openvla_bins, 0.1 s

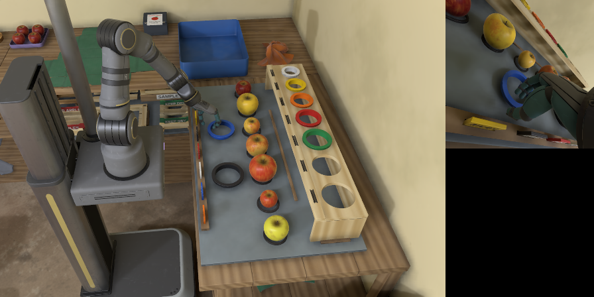R -50 -93 1496, 0 71 70, 97 17 -18, 31, tips 12 17 104, 18 61 106, 4 61 106. Base. Camera 1028, 0 -71 -70

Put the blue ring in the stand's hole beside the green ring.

128 131 132 128 128 128 80 128 132 128 128 123 128 128 124 128 128 128 128
